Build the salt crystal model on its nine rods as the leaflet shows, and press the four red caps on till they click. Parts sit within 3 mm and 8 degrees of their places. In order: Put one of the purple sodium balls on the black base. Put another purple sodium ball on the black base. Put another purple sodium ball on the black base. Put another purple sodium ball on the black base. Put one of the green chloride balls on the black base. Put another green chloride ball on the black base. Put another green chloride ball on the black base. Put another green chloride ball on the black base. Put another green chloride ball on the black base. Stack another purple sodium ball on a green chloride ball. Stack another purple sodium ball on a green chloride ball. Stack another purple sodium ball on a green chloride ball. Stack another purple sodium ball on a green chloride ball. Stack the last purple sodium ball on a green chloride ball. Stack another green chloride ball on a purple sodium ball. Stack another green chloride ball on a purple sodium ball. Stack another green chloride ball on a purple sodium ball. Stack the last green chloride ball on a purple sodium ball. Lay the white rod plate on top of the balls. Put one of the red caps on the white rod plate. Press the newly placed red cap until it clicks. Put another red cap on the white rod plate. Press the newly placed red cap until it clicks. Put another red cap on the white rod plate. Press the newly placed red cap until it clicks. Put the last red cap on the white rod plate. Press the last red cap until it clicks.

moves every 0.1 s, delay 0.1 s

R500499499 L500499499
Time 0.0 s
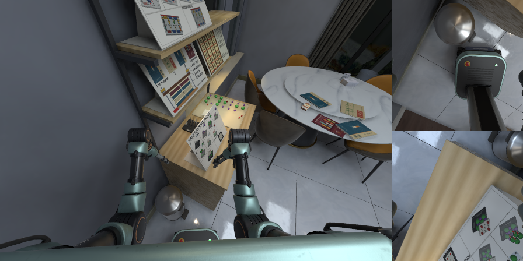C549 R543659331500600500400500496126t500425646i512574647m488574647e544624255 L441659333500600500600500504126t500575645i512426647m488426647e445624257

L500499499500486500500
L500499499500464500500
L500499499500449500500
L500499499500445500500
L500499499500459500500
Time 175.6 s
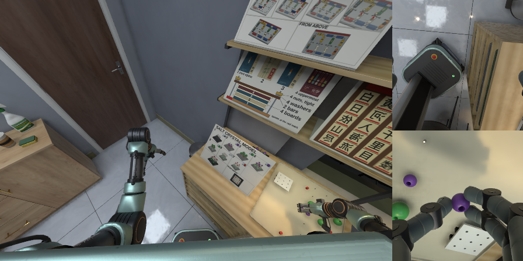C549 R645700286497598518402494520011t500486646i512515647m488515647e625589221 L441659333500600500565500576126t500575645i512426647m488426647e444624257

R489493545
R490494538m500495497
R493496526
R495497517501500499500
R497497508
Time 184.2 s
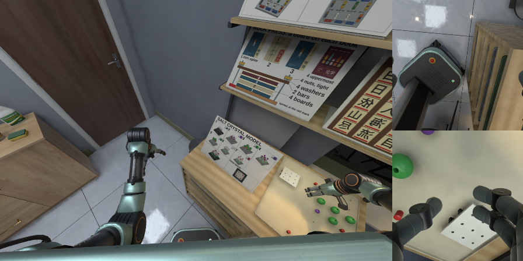C549 R657682296496599512400496498033t500474646i512524647m488524647e632577231 L441659333500600500565500576126t500575645i512426647m488426647e444624257

R523505450498496499500t500499500i500501500
R520505449499496499500
R518504449499496500500
R518504447499496500500
R516504450
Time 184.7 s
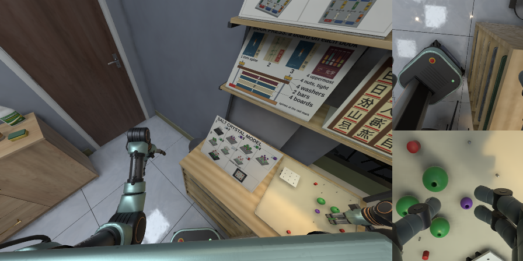C549 R669686269496600509401496490035t500473646i512525647m488525647e635566227 L441659333500600500565500576126t500575645i512426647m488426647e444624257

R513505456
R510507464500499500500
R506509477
R503511488
R501507495
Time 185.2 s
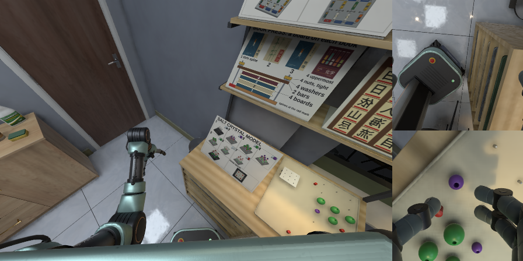C549 R676690248495599509401496487035t500473646i512525647m488525647e633571220 L441659333500600500565500576126t500575645i512426647m488426647e444624257

R499502498
hold
R499498500500500499500
hold
R499499499
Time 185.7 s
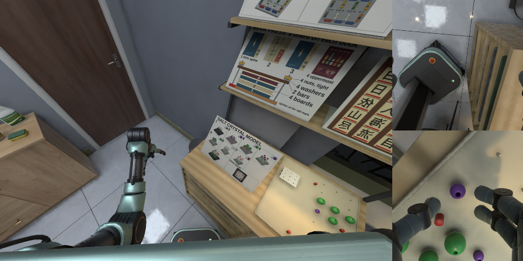C549 R677692247496600508401497487035t500473646i512525647m488525647e631574219 L441659333500600500565500576126t500575645i512426647m488426647e444624257

hold
hold
R500502499
R499507499t500502499i500499499m500499499
R499511499t500506498i500496499m500496499
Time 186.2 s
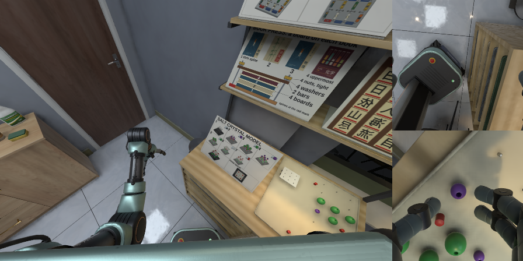C549 R677693247496600508401497487035t500473646i512525647m488525647e631575219 L441659333500600500565500576126t500575645i512426647m488426647e444624257

R499512499t500505500i500496500m500496500
R499511499t500502500i500499500m500499500
R499509499t500503499i500497499m500497499
R499504499t500501500i500499500m500499500
Rt500504499i500497500m500497500
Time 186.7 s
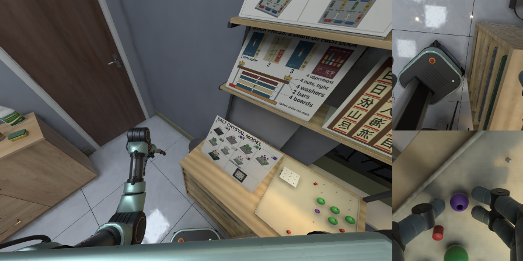C549 R677699247496600509401497487026t500479645i512522646m488522646e627585220 L441659333500600500565500576126t500575645i512426647m488426647e444624257

Ri500498500m500498500
Rt500500501i500499500m500500501
Rt500502501i500497500m500497500
Rt500503501i500496501m500496501
Rt500505500m500495500
Rt500505500i500495500m500495500
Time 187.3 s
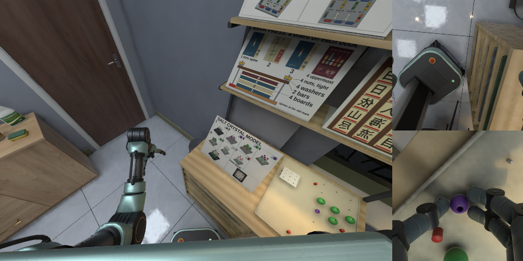C549 R677699247496600508401497487017t500483645i512517647m488517647e627585220 L441659333500600500565500576126t500575645i512426647m488426647e444624257

Rt500501500i500494500m500494500
R499499499i500494500m500499500
Rt500504499i500498499m500498499
Rt500507497m500497498
Rt500506498m500498499
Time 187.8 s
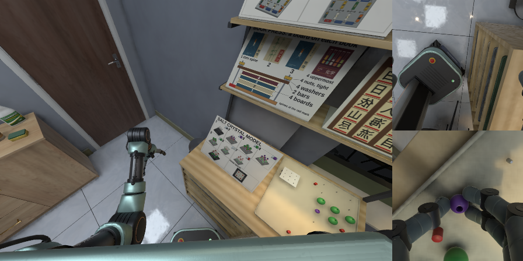C549 R677699247496600508401497487013t500484646i512514647m488515647e627585220 L441659333500600500565500576126t500575645i512426647m488426647e444624257

hold
Rt500504499i500497499m500497499
hold
hold
R499496499
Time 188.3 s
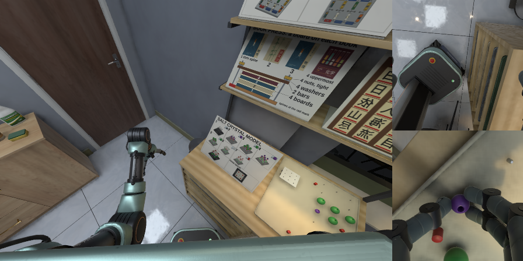C549 R677700247496600508401497487013t500485646i512515647m488515647e627585220 L441659333500600500565500576126t500575645i512426647m488426647e444624257

R499494499
R499493499
R499491499
R500484499m500496499
R498478501
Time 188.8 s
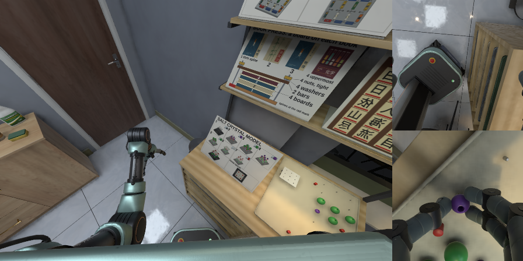C549 R677696247496600508401497487012t500486646i512515647m488515647e628582219 L441659333500600500565500576126t500575645i512426647m488426647e444624257

R495477510
R490481521500501500500
R485490534500503501500
R482496543500505501500
R481498548500507500500t500505498
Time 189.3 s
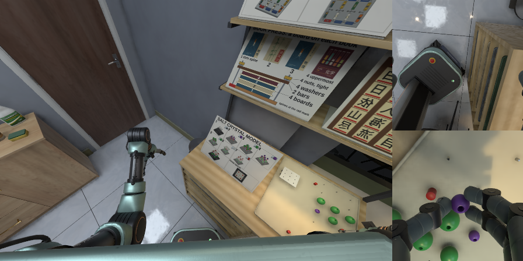C549 R672688258496600508401497490012t500486646i512515647m488515647e634568223 L441659333500600500565500576126t500575645i512426647m488426647e444624257

R481498548500508500500
R480497548500509500500
R479494548501510500500
R480492546501509500500
R479491546500509500500
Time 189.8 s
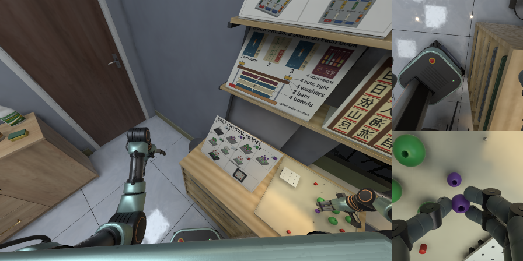C549 R662687285497600509400496506012t500486645i512515647m488515647e632576227 L441659333500600500565500576126t500575645i512426647m488426647e444624257

R478490546500510499500
R478489547500510499500
R479488545500509500500
R478487545501509500500
R477488545501509500500
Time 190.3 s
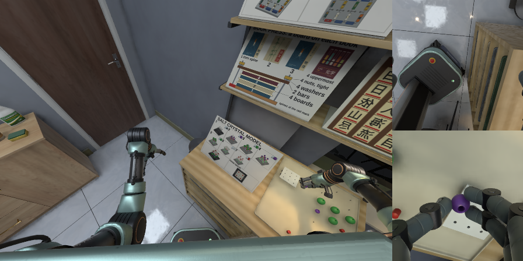C549 R651681311499600509403497524012t500486645i512515647m488515647e626590236 L441659333500600500565500576126t500575645i512426647m488426647e444624257

R477489544500509500500
R476489545500509500500
R474489546500510499500
R473491545500510499500
R472492543501509500500
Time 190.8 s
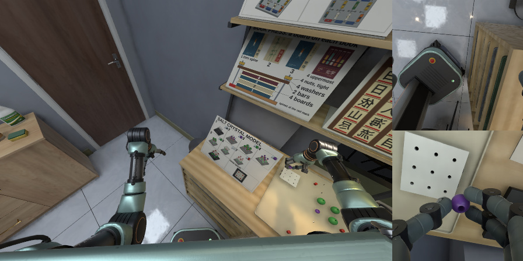C549 R638676336501600509409497541012t500486645i512515647m488515647e614602255 L441659333500600500565500576126t500575645i512426647m488426647e444624257

R471494542501508500500
R471495541500508499500
R472496539500506499500
R475497534500504500500
R481498524
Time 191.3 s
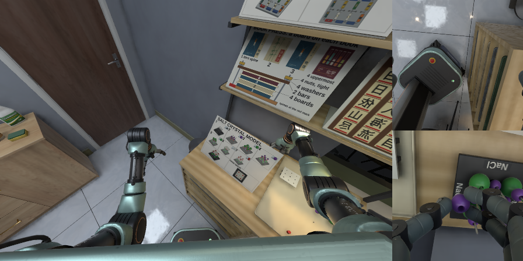C549 R624674359502600509415497553012t500486645i512515647m488515647e598603278 L441659332500600500565500576126t500575645i512426647m488426647e444624256

R486498516
R493499507
hold
hold
hold
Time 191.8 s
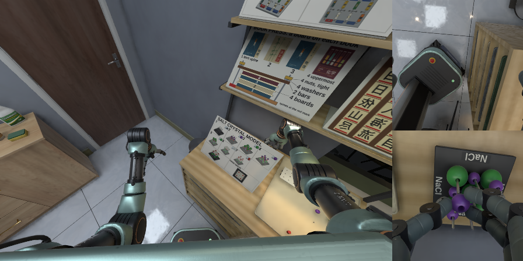C549 R619674366502600509416497554012t500486645i512515647m488515647e592599287 L441658332500600500565500576126t500575645i512426647m488426647e444624256

R500502498
R500506497
R499507498
R499506498
R499506498
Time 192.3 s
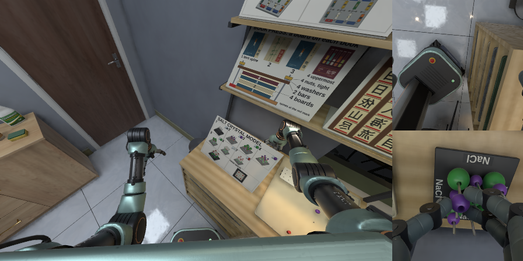C549 R619677365502600509416497553012t500486645i512515647m488515647e592599287 L441659332500600500565500576126t500575645i512426647m488426647e444624256

R499507498
R499504499
Rt500503499
Rt500501500i500499500m500499500
Rt500499500i500501500m500501500
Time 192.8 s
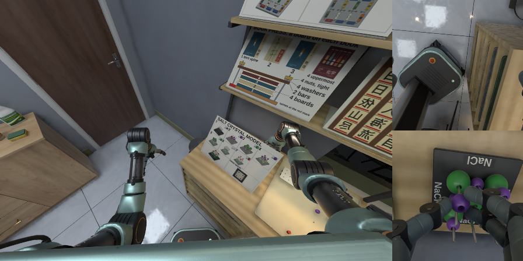C549 R619680365502600509416497554012t500486645i512515647m488515647e591598289 L441659332500600500565500576126t500575645i512426647m488426647e444624256

Rt500498500i500502500m500502500
Rt500497500i500504500m500504500
Rt500496500i500504500m500504500
hold
Rm500501500
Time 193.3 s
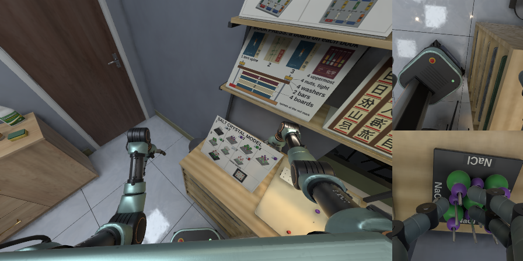C549 R619680365502600509416497554020t500482646i512519647m488519647e591598289 L441659332500600500565500576126t500575645i512426647m488426647e444624256

R500497498t500499500
R500490498
R502483495
R510483485501499500500
R518488474501497500500t500498500i500501500
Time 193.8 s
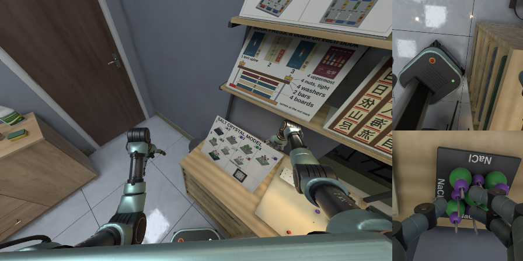C549 R620675364502600509415497553022t500480646i512520647m488520647e592600286 L441659332500600500565500576126t500575645i512426647m488426647e445624256

R526494464502493500500
R531499457503490500500t500498500i500502500m500502500
R530502453503487500500
R527503452504486500500t500498500i500502500m500503500
R524505452504486500500m500502499
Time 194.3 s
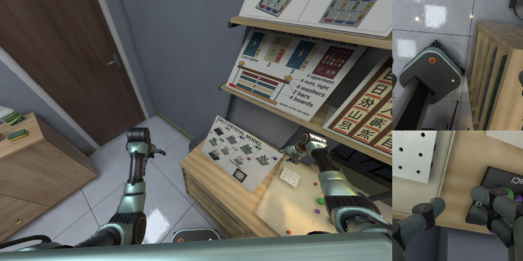C549 R635675343501599514408495538026t500478646i512521647m488521647e608604263 L441658332500600500565500576126t500575645i512426647m488426647e444624257

R523506450504486500500t500497499i500502499m500502499
R520506450503486501500t500498500
R519507450503486501500t500498500i500502500m500502500
R520508450504486501500
R520508451504486501500t500498500i500502500m500502500
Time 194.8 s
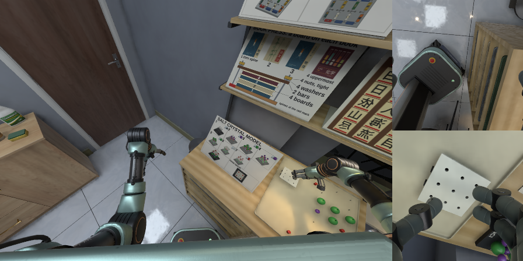C549 R647679317496598520401493512032t500475646i512524647m488524646e625591238 L441659333500600500565500576126t500575645i512426647m488426647e444624257

R521508450503486501500i500502500
R521508450503487502500
R522508452503489502500
R523509454502491501500
R518510464
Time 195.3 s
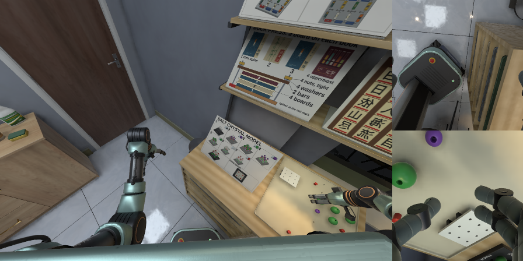C549 R659684291488596524401491488035t500473646i512526647m488526646e633574228 L441659333500600500565500576126t500575645i512426647m488426647e444624257

R512512472501498500500
R507513483
R503513491
R500508497
hold
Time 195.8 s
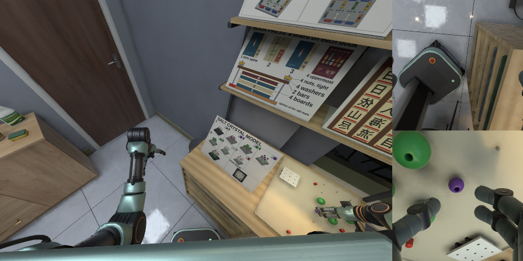C549 R664691280487596525402491485035t500473646i512526647m488526646e630580225 L441659333500600500565500576126t500575645i512426647m488426647e444624257

R499499499
hold
hold
R499503499
R499508499t500503500i500497500m500497500
R499511499t500504499i500497499m500498499
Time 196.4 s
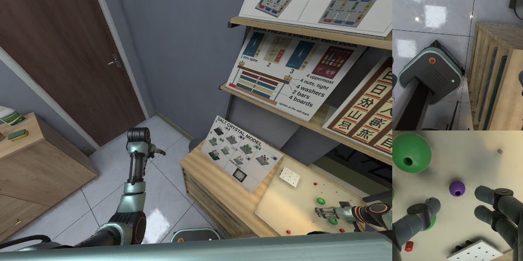C549 R664693280487596525402491485035t500473646i512526647m488525646e629583225 L441659333500600500565500576126t500575645i512426647m488426647e444624257

R499511499t500503500i500497500m500497500
R499510499t500502500i500499500m500499500
R499509499t500504499i500497500m500498500
Rt500501500i500499500m500500501
Rt500503499i500497499m500497499
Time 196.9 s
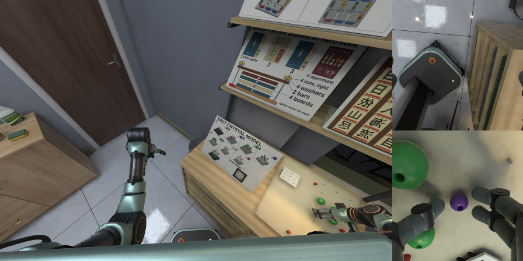C549 R664699280487596525402491485027t500478645i512522646m488522646e625591227 L441659333500600500565500576126t500575645i512426647m488426647e444624257

Rt500500501i500499500m500498500
Rt500501500i500499500
Rt500501501i500498501m500498501
R499499500t500504500i500496500m500496500
Rt500504500i500496500m500495500
Rt500505500i500495500m500495500
Rt500505500i500496500m500495500
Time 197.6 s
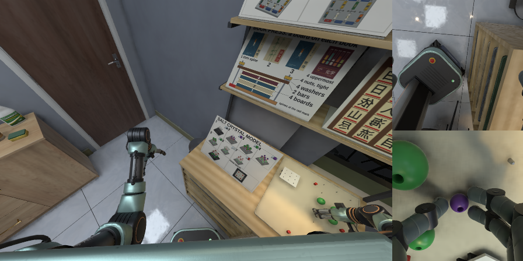C549 R664699280487596525402491485018t500482645i512518646m488518646e624591227 L441659333500600500565500576126t500575645i512426647m488426647e444624257

Rt500505500i500495500m500495500
Rt500499500i500495500m500500499
Rt500502499i500499499m500498499
Rt500506498i500498499m500496499
Rt500505498i500500499m500497499
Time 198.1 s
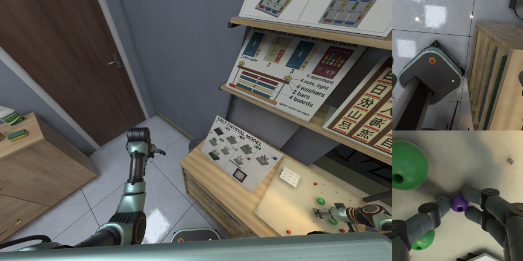C549 R664699280487596525402491485013t500484646i512513647m488515646e625591227 L441659333500600500565500576126t500575645i512426647m488426647e444624257

Ri500498499
Rm500497499
Rt500503499
hold
R499496499
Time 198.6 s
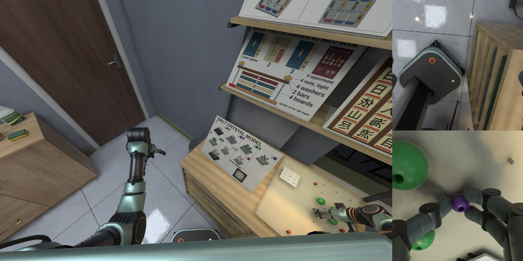C549 R664699280487596525402491485012t500486645i512514646m488515647e625591227 L441659333500600500565500576126t500575645i512426647m488426647e444624257

R499494499
R499492499
R500490498t500504499
R499482500
R498475503
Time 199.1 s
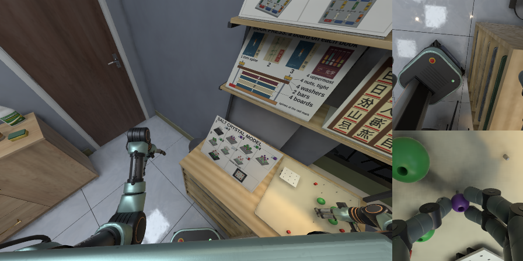C549 R664696280488596525402491485012t500486645i512514646m488515647e626588226 L441659333500600500565500576126t500575645i512426647m488426647e444624257

R491475513499501501500
R485477525500502501500
R481482536500504500500i500497499
R477486545500505500500
R475488548500507500500m500496499
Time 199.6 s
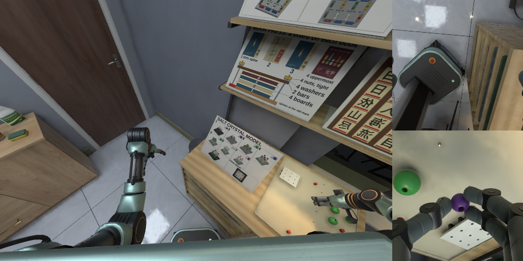C549 R658684293488596525401491489012t500486646i512514646m488515647e632576227 L441659333500600500565500576126t500575645i512426647m488426647e444624257

R475487549500508500500
R475487548501508500500
R476488547501507500500
R475488548500508500500
R475489548500508500500
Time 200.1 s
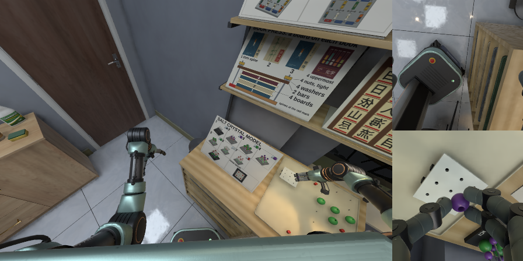C549 R645679320492596526401490503011t500486646i512514646m488514647e627588235 L441658333500600500565500576126t500575645i512426647m488426647e444624257

R475489549501508499500
R475489548501508499500
R475490549500508500500
R475492548500507500500
R474494549500507500500
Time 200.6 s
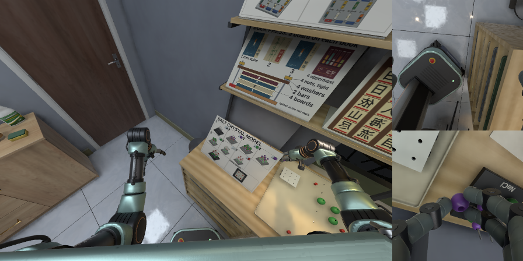C549 R632674348495596527402490518011t500486646i512514646m488514647e614602254 L441658333500600500565500576126t500575645i512426647m488426647e444624257

R476496548500507499500
R477497546501506499500
R479499539501504499500
R484500529
R489501518500501500500
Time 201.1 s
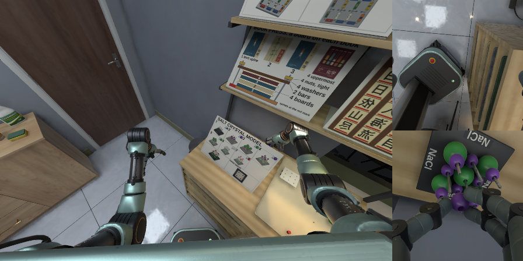C549 R621673372498596528404491527011t500486646i512514646m488514647e597603279 L441659332500600500565500576126t500575645i512426647m488426647e445624256

R495501507
hold
hold
hold
hold
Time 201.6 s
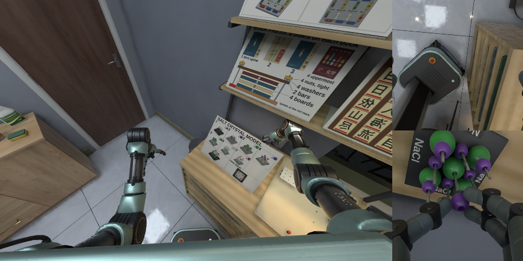C549 R619674376498596527404490528011t500486646i512514646m488514647e593599286 L441658332500600500565500576126t500575645i512426647m488426647e444624256

hold
R499502499
R499506499
R499506499
R499506498
R499506499
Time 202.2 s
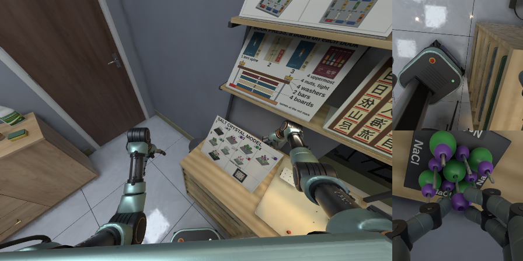C549 R619676376498596527404491528011t500486646i512514646m488514647e592598288 L441659332500600500565500576126t500575645i512426647m488426647e444624256

R499506498
R499503498
Ri500498499m500498499
Rt500501500i500499500m500499500
Rt500499500i500501500m500501500
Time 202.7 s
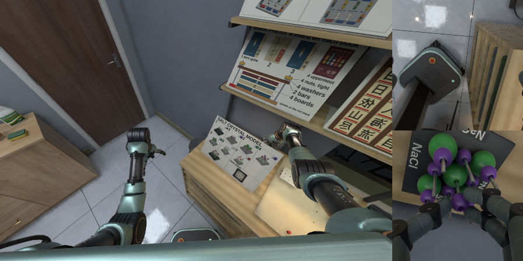C549 R619679376498596527404490528011t500486646i512514646m488514647e591597289 L441659332500600500565500576126t500575645i512426647m488426647e444624256

Rt500498500i500502500m500502500
Rt500497500i500504500m500504500
Rt500496500i500504500m500504500
Rt500496500i500502500
Ri500501500m500501500
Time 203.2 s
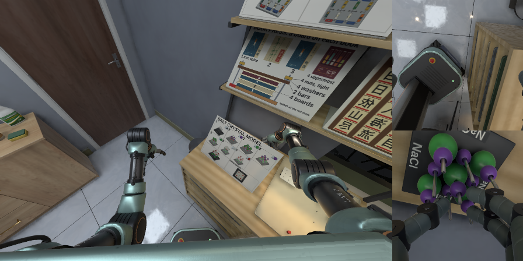C549 R619679376499596527404491528018t500482646i512518646m488518647e591597289 L441659332500600500565500576126t500575645i512426647m488426647e444624256

R499497499
R499491498
R501484495
R509484485
R518488474t500499500i500502500m500502500
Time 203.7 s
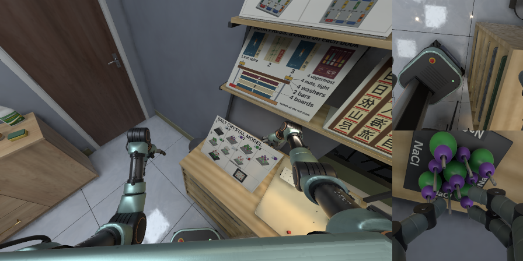C549 R619676375499596527404491528022t500480646i512519646m488519647e592599287 L441659332500600500565500576126t500575645i512426647m488426647e445624256

R524494464500500499500
R528497458501500499500t500497500i500503500m500503500
R529499457501500499500
R529500456501500498500t500497500i500503500m500503500
R529502457i500503500
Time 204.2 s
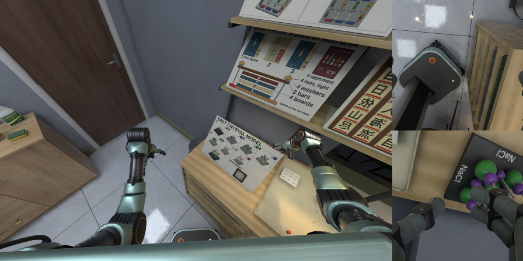C549 R632673357501596528404492528027t500477646i512521647m488521647e606604266 L441658332500600500565500576126t500575645i512426647m488426647e444624256

R529502458501501499500t500497500i500503500m500503500
R529503458501501498500i500503500m500503500
R529504457501500498500t500497500i500503500m500503500
R529504456501500499500t500497500i500503500m500503500
R530504456501500499500t500497500i500503500m500503500
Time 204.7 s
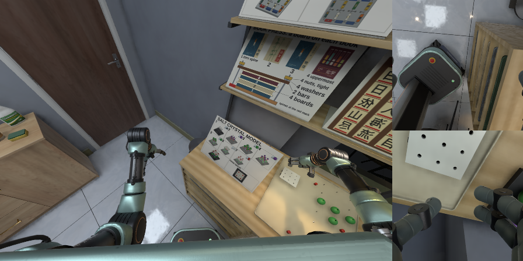C549 R649676334504595530404495529035t500474646i512526647m488526647e621596244 L441659333500600500565500576126t500575645i512426647m488426647e444624257

R529505458501500498500t500497500i500503500m500503500
R529505457501501498500t500497500i500503500m500503500
R529504457501501498500t500497500i500503500m500503500
R529504457t500497500i500503500m500503500
R529505457500500498500
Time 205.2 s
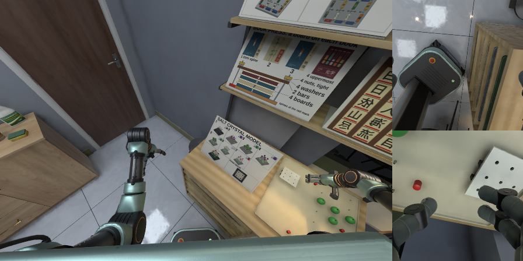C549 R665679311508595532405498530044t500469646i512530647m488530647e631581232 L441659333500600500565500576126t500575645i512426647m488426647e444624257

R529505457501500498500
R528505459
R528506459500501499500
R522508466
R516510475
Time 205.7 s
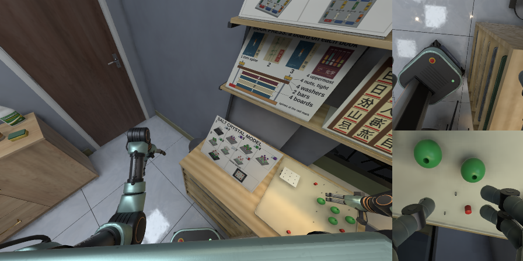C549 R681683288510594532405500531048t500467646i512532647m488532647e633575227 L441659333500600500565500576126t500575645i512426647m488426647e444624257

R509512486
R504512493
R501507496
hold
R499499498
